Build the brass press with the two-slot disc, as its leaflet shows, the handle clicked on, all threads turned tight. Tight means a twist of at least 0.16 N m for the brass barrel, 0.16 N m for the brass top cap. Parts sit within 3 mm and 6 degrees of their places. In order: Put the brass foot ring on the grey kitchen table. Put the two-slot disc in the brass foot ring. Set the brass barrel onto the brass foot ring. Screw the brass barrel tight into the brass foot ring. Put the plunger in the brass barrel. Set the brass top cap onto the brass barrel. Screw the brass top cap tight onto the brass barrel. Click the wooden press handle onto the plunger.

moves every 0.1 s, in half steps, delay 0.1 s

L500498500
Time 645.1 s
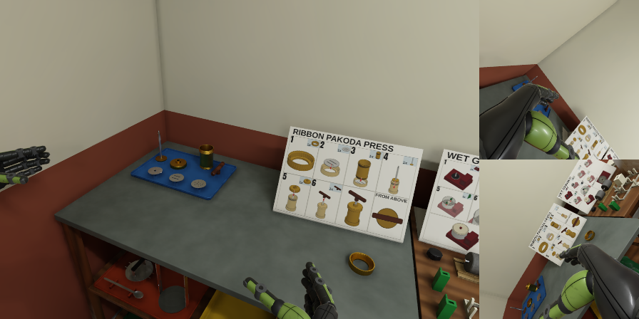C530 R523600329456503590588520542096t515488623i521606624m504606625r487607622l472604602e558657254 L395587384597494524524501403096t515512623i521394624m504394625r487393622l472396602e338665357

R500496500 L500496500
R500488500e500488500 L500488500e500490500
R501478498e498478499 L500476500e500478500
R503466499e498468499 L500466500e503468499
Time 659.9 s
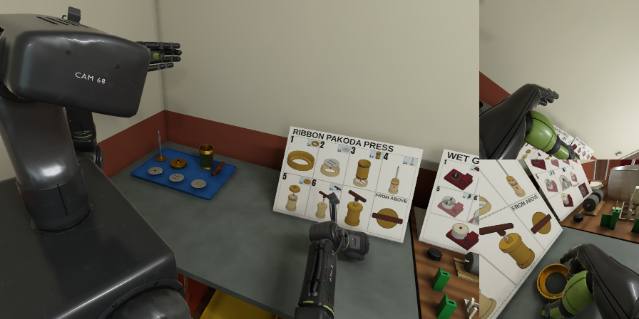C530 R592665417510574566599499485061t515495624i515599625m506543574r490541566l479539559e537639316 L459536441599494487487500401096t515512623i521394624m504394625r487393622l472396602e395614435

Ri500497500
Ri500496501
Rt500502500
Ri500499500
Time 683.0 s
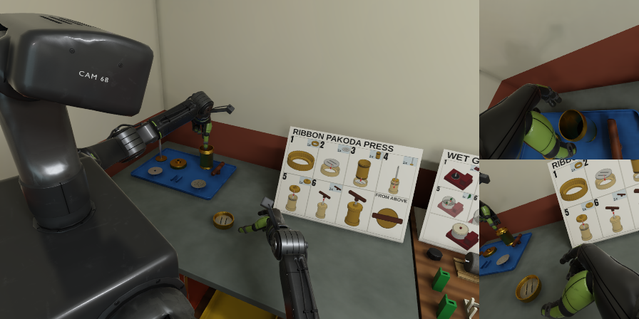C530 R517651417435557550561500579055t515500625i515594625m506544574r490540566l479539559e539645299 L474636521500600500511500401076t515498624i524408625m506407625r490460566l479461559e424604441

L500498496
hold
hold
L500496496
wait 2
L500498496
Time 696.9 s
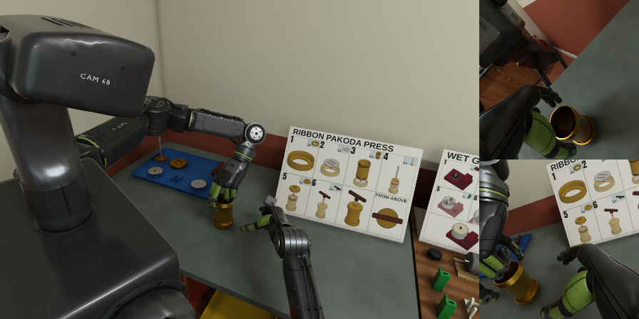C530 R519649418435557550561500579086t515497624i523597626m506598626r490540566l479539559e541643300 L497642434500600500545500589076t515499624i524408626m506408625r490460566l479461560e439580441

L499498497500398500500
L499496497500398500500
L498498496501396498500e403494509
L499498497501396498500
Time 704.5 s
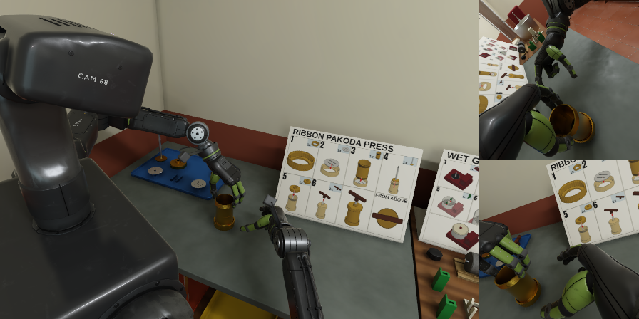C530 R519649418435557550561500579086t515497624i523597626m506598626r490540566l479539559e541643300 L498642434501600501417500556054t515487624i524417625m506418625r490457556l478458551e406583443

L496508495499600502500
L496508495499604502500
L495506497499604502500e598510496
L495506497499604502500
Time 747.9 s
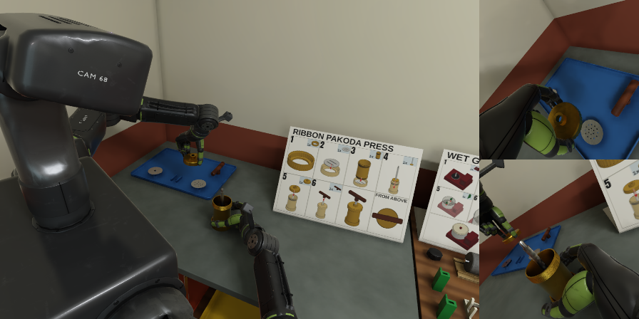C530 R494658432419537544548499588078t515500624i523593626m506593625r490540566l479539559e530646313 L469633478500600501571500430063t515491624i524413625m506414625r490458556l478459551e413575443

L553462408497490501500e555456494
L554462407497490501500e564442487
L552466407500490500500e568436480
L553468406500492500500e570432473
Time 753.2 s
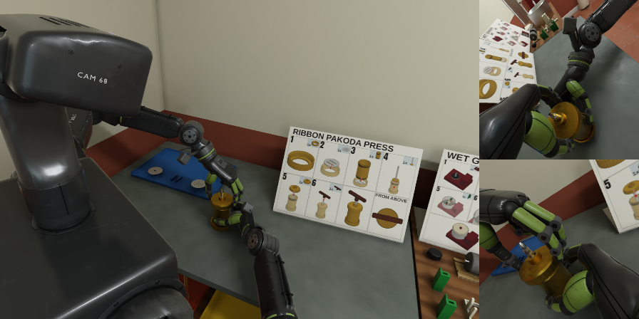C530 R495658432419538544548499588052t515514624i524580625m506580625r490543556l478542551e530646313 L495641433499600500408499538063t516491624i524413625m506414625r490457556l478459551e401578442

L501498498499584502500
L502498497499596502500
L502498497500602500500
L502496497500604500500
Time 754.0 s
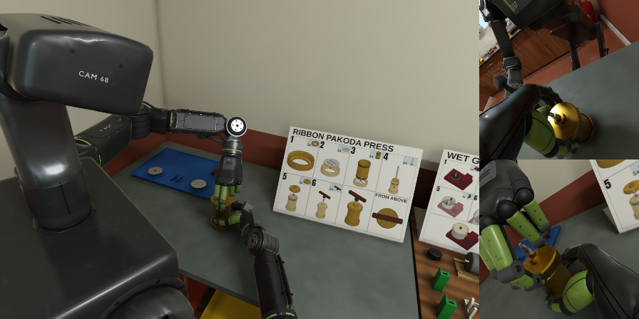C530 R495658432419538544548499588052t515514624i524580625m506580625r490543556l478542551e530646313 L496641433500600501531499595063t515491624i524413625m506414625r490457556l478459551e436585442

L500496496502604501500e575482477
L500496496502602501500e561462476
L499496497502602501500e548458478
L499496497500600500500e535462481
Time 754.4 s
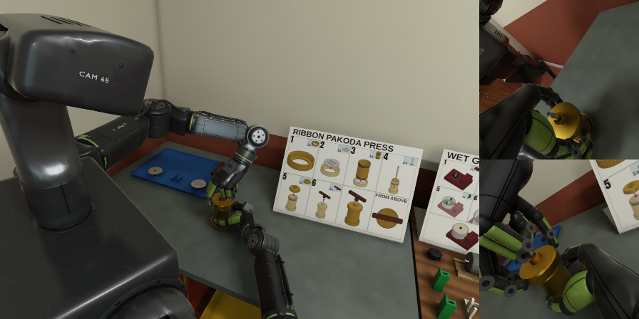C530 R495658432419538544548499588051t515514624i524580625m506580625r490543556l478542551e530646313 L496641433501600501589499546063t515491624i524413625m506413625r490457556l478459551e448578437

L499496497500568500500
L499496497502526501500
hold
hold
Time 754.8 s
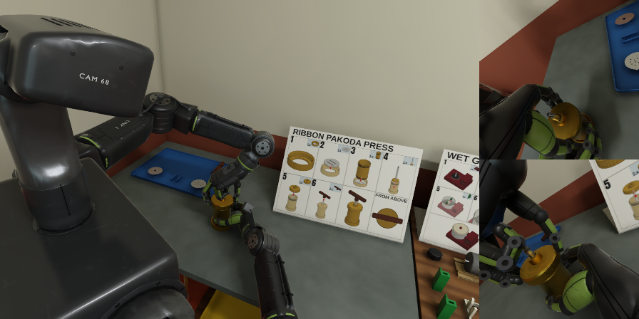C530 R495658432419538544548499588051t515514624i524580625m506580625r490543556l478542551e530646313 L496641432501600501599499517063t515491624i524413625m506413625r490457556l478459551e451575436

Lt501483499i499509500m500509499
Lt500497500i500501500m500502500
Lt500502500i500498500m500498500
Lt500503500i500496500m500496500
Lt500509500i500492500m500492500r500501501l500501501
L499498497t501512500i500491500m500490500r500501502l501502503
Lt500507500i500496500m500495500r500502506l500502505
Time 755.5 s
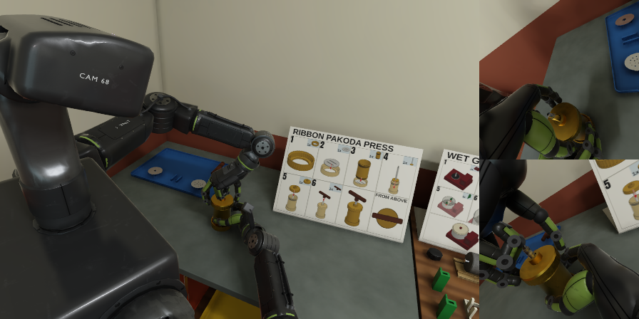C530 R495658432419538544548499588051t515514624i524580625m506580625r490543556l478542551e530646313 L496641432501600501599499517081t515500625i524405625m506405625r490458557l478460552e451575436

Lt500502500m500499500r500501504
Lt500498500r500503504
Lm500501500r500502503l500499503
Lr500501503
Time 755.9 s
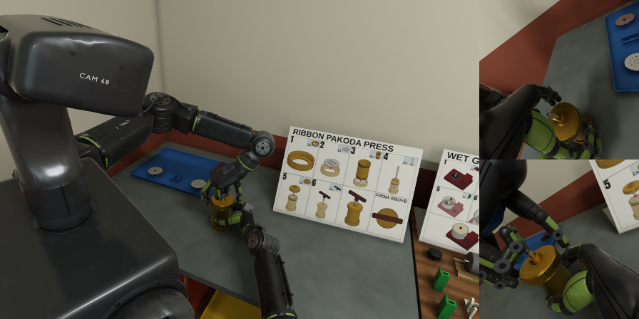C530 R495658432419538544548499588051t515514624i524580625m506580625r490543556l478542551e530646313 L496641432501600501599499517083t515502624i524404625m506404625r490461562l478461556e451575436

Lr500500502
L499498497500484500500r500500502l501500501e503500499
L498496499498444499500r500500502
L497496501497412501500l500500501e482512510
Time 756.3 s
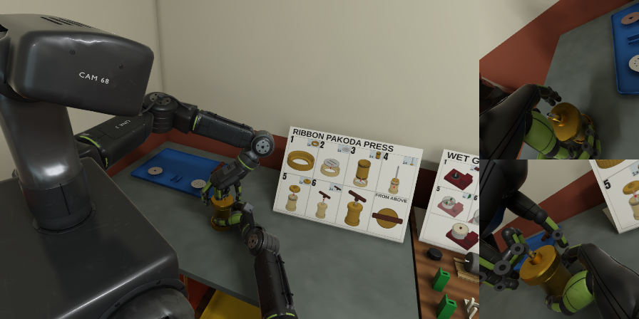C530 R495658432419538544548499588051t515514624i524580625m506580625r490543556l478542551e530646313 L496641432501600501594499535083t515502624i524404625m506404625r490461565l479460558e450576436

L496498500499398502500r500499501l500501501
L497498498500398500500
L499498497501398498500e438504521
L499496497501398498500
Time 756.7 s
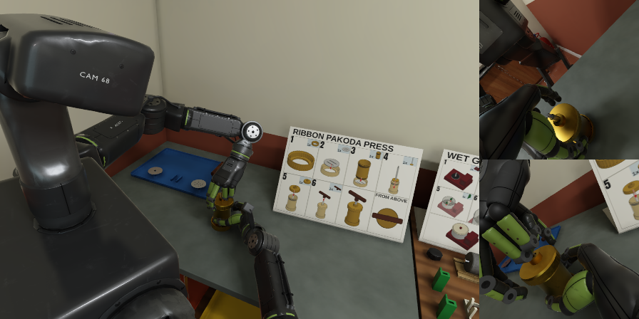C530 R495658432419538544548499588051t515514624i524580625m506580625r490543556l478542551e530646313 L496641433500600500542500591083t515502624i524404625m506404625r490460566l479461559e439578440

L499496497500396500500
L499498497500398500500e415496514
L499498497501398498500
L499496495501398498500
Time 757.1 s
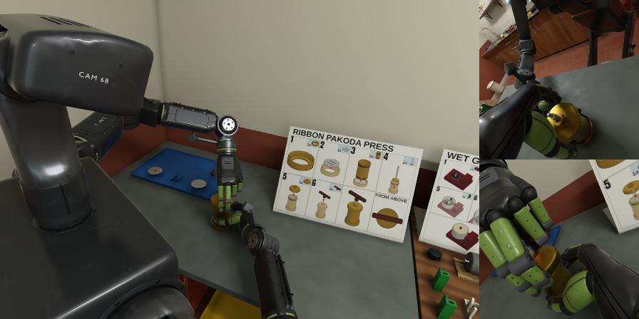C530 R495658432419538544548499588051t515514624i524580625m506580625r490543556l478542551e530646313 L496641433500600500465500594083t515502624i524404625m506404625r490460566l479461559e420577444

L498496496501398498500e412484495
L499496497501404498500
L500496496501416498500
L500498496503426499500e468470490
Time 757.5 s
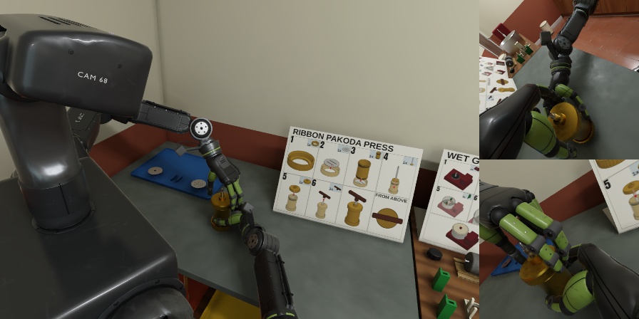C530 R495658432419538544548499588051t515514624i524580625m506580625r490543556l478542551e530646313 L495641433500600500412500547083t515502624i524404625m506404625r490460566l479461559e404573442

L500498496502432501500
L499496495500438500500
L499496495500444500500e488496497
L500496496500444500500e492522502
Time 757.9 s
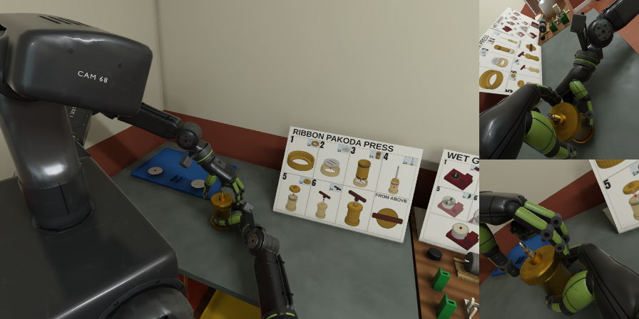C530 R495658432419538544548500588051t515514624i524580625m506580625r490543556l478542551e530646313 L495641433500600500400500502083t515502624i524404625m506404625r490460566l479461559e400568441

L500500496500436500500e494536506
L502498497502428501500e511542509
L501496498503422499500e524536510
L501496498503412499500
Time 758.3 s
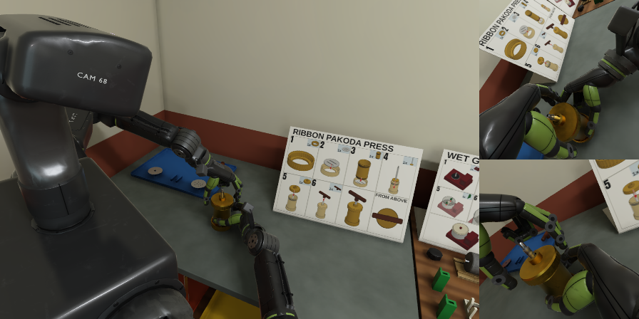C530 R495658432419538544548499588051t515514624i524580625m506580625r490543556l478542551e530646313 L495641433500600500413500451083t515502624i524404625m506404625r490460566l479461559e402576442

L501496498500402500500
L503496499500398500500e600492505
L501498498502396501500
L500498496502396504500e610490492
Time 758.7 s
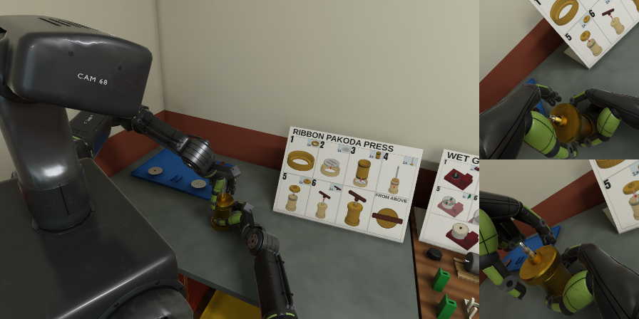C530 R495658432419538544548500588051t515514624i524580625m506580625r490543556l478542551e530646313 L496641433501600499471500404083t515502624i524404625m506404625r490460566l479461559e421576443

L500500496501396503500
L499498497501396503500e593478477
L498500496500398504500e587452469
L499496497501398503500e575448466
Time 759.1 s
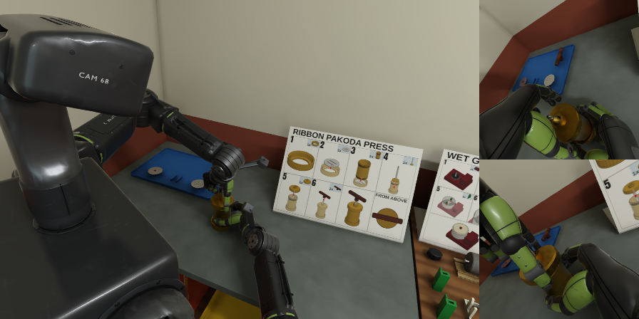C530 R495658432419538544548499588051t515514624i524580625m506580625r490543556l478542551e530646313 L496641433501600499547499412083t515502624i524404625m506404625r490460566l479461559e441570439

L499496497502404501500e562462467
L501494498502440501500
L499496497500478500500
L497498498
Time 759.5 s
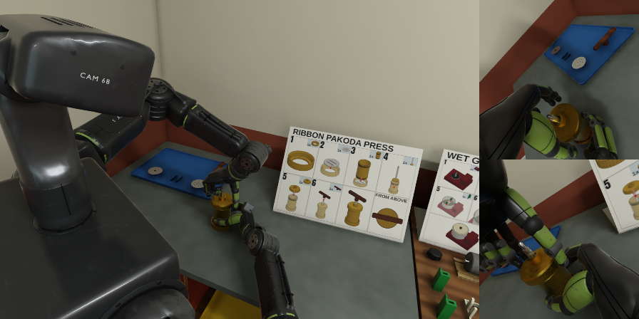C530 R495658432419538544548499588051t515514624i524580625m506580625r490543556l478542551e530646313 L496641433500600500582500443083t515502624i524404625m506404625r490460566l479461559e449566435

hold
Lt500495500i500505500m500505500
Rt502527494i498486498
Li500505500m500505500
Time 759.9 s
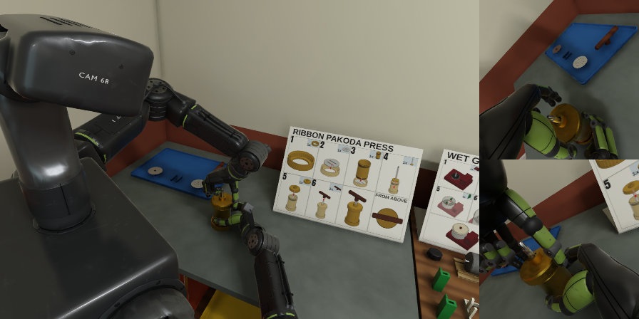C530 R495658432419538544548499588051t515514624i524580625m506580625r490543556l478542551e530646313 L495641433501600500582499442075t515498625i524408625m506408625r490460566l479461559e449566435

Lt500496500i500505500m500505500
Lt500496500i500505500m500505500
Lt500496500i500505500m500505500
Lt500501500i500505500m500505500
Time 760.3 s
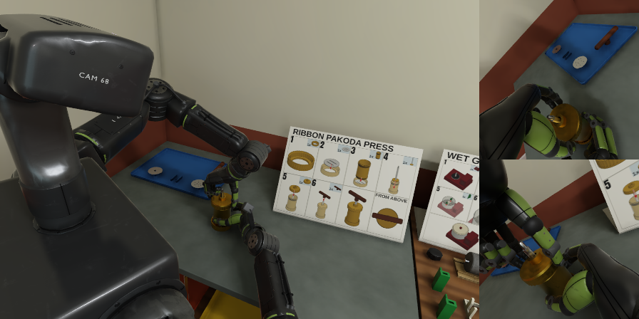C530 R495658432419538544548499588051t515514624i523580625m506580625r490543556l478542551e530646313 L495641433501600500582499442067t515495624i524414625m506414625r490460566l479461559e449566435

Lt500499500i500501500m500501500
Lt500489500i499505500m500504499r500500499l500500499
Lt501478499i499509500m500508499r500500497l501500497
Lt501471497i499513499m500512498
Lt501473497m500512498r500500497
Lt501472497i499514499m500514498r500500497l501499498
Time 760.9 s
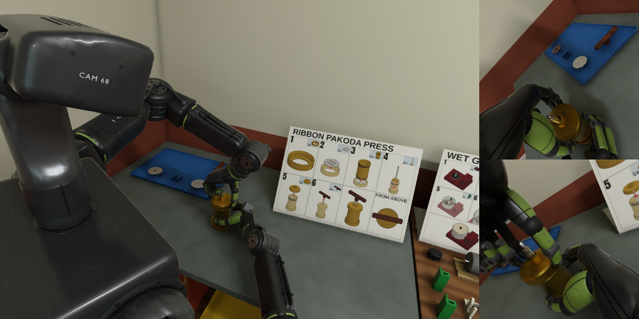C530 R495658432419538544548499588051t515514624i523580625m506580625r490543556l478542551e530646313 L496641433501600500582499442063t515493625i524415625m506415625r491460563l479461557e449566435

Ll501500498
Li499514499r500500497l500500498
Lr500500497l500500498
L499498497502508501500
L499498497502544501500r499499498l500499498e490486501
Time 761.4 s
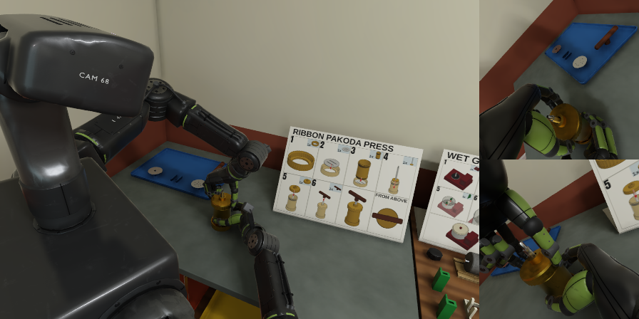C530 R495658432419538544548499588051t515514624i523580625m506580625r490543556l478542551e530646313 L496641433501600500580500440063t515493625i524415625m506415625r491460559l479460553e449566435

L501498498500582500500
L499498497500600500500
L499498497500602500500r500499499l500499499e442482514
L499498497500602500500
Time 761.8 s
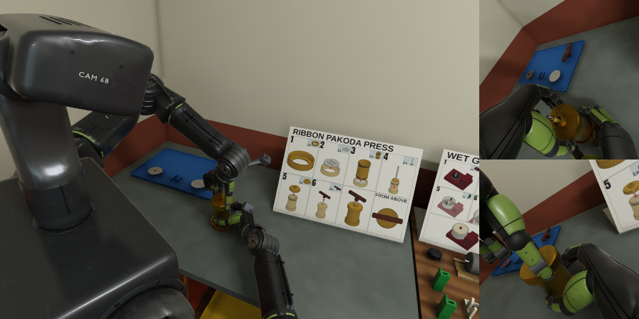C530 R495658432419538544548499588051t515514624i523580625m506580625r490543556l478542551e530646313 L496641433500600500524500403063t515493625i524415625m506415625r490459558l479459552e439561437

L499498497500602500500
L499498497500602500500t502472497r500499499l500499499e400520521
L499500495500604500500e387542520
L499500495498604499500
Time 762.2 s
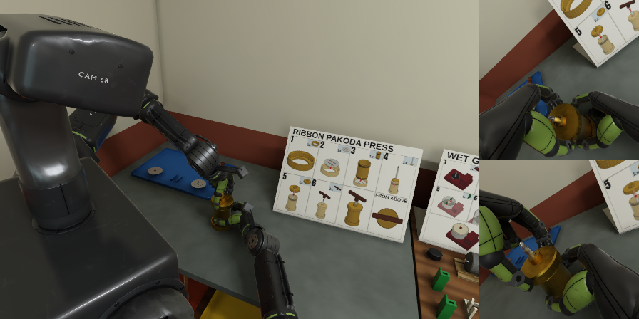C530 R495658432419538544548499588051t515514624i523580625m506580625r490543556l478542551e530646313 L496641433500600500448500415063t515493625i524415625m506415625r490458556l478458551e418565442

L498498496498600499500r499498499
L498498496498588499500
L498500496498574499500
L498500496498568499500
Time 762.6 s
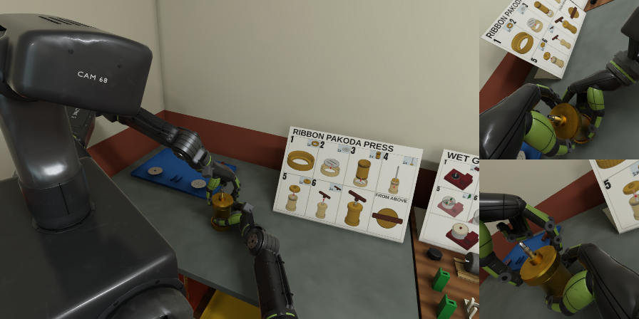C530 R495658432419538544548499588052t515514624i523580625m506580625r490543556l478542551e530646313 L496641433499600500406500467063t515492625i524415625m506415625r489457556l478458551e402569441

L499500497498562499500
L499500497498558499500
L499500497498556499500e500530504
L499500497497558501500e502550508
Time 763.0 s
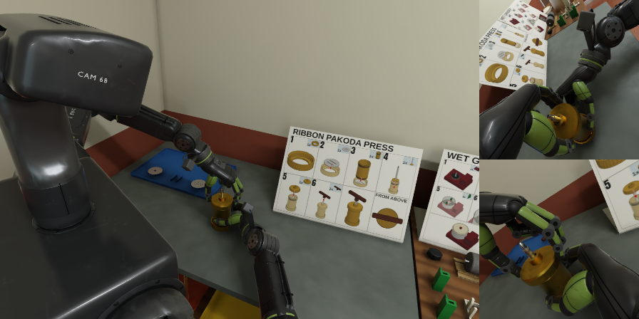C530 R495658432419538544548499588051t515514624i523580625m506580625r490543556l478542551e530646313 L496641433500600501401500512063t515493625i524415625m506415625r489457556l478458551e400571441

L498498499497566501500e511556509
L499498497498572499500e524560510
L499500497498582499500
L499500497500594500500
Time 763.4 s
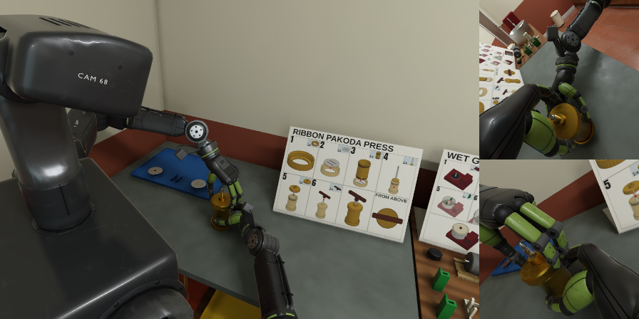C530 R495658432419538544548499588051t515514624i523580625m506580625r490543556l478542551e530646313 L496641433500600500422500562063t515492625i524415625m506415625r489457556l478458551e405582443

L499500497500602500500
L499498497498604499500
L499498497498604499500
L499498497500602500500e600496490
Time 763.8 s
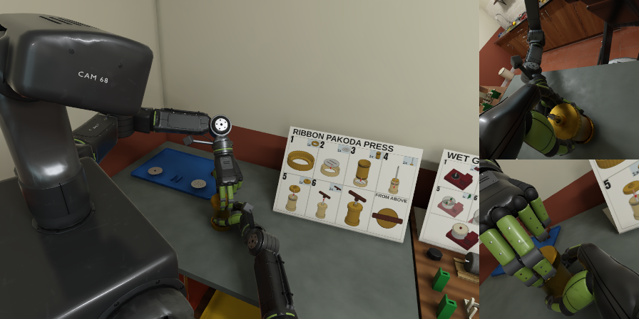C530 R495658432419538544548499588052t515514624i523580625m506580625r490543556l478542551e530646313 L496641433501600500488500599063t515492625i524415625m506415626r489457556l478458551e424586444

L499498497499602502500e595486485
L499498497499604502500
Rt500527495m501486497 L499498497500602500500e576490478
L499498497500602500500e563472477
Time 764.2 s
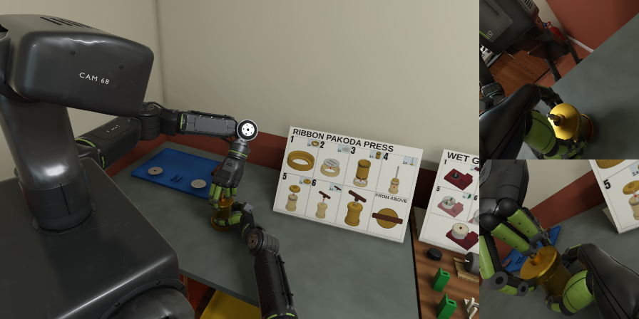C530 R495658432419538544548499588052t515514624i523580625m507580625r490543556l478542551e530646313 L496641433501600500562500579063t515493625i524415625m506415626r489457556l478458551e442583440

L499498497500602500500e556462478
L498498499499602502500e543462479
L500498500501576503500
L501498498501534503500
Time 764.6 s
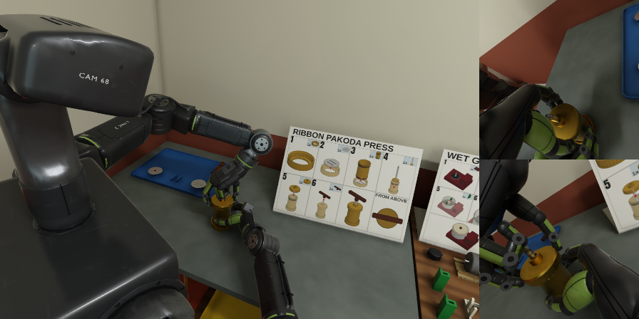C530 R495658432419538544548500588052t515514624i523580625m507580625r490543556l478542551e530646313 L496641433500600500598500520063t515492625i524415625m506415626r489457556l478458551e450576436

R499496497500500500500
hold
Lt502475497i498514499
Lt501488499i499507500m500506499
Lt500501500i500499500m500499500
L499498497500500500500t500502500i500497500m500498500
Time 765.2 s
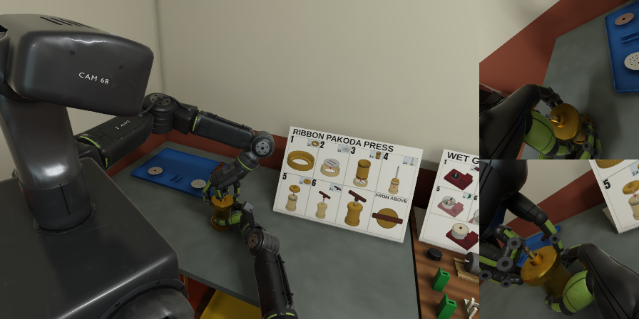C530 R495658432419538544548500588052t515514624i523580625m507580625r490543556l478542551e530646313 L496641433500600500599500517064t515493624i524414625m505414626r489457556l478458551e450576436

Lt500504500i500496500m500496500
Lt500508500i500491500m500491500r500502502l500501502
Lm501491500r500501504l500501503
Lt500504500i500495500m501494500r500502507l501502506
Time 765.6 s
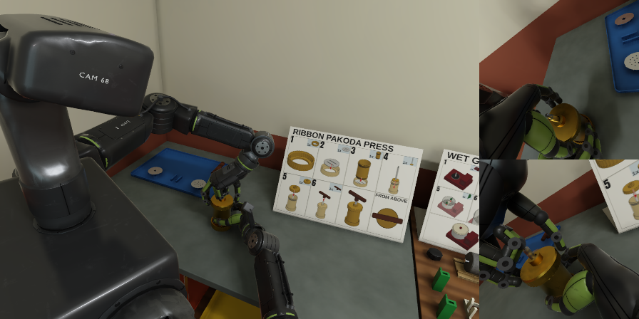C530 R495658432419538544548500588052t515513624i523580625m507580625r490543556l478542551e530646313 L496642433500600500599500517080t515501625i524406625m506405626r490458558l478459552e450576436

Lm501499500l501501503
Rt502528494i499487498m499487497 Lr500500504l501502504
Lr500500502l501501503
Lr500500502
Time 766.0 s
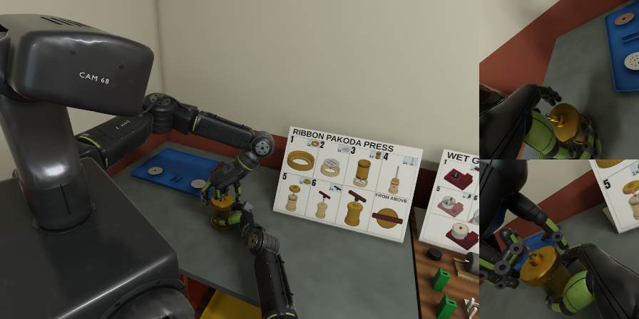C530 R495658432419538544548500588052t515514624i523580625m507580625r490543556l478542551e530646313 L496642433500600500599500517082t515501625i524404625m507404626r490459563l479461557e450576436

Ll500500502
L499496497500472500500r500500501
L499496497500430500500r500501501l500500501e487508506
L498496499502404501500
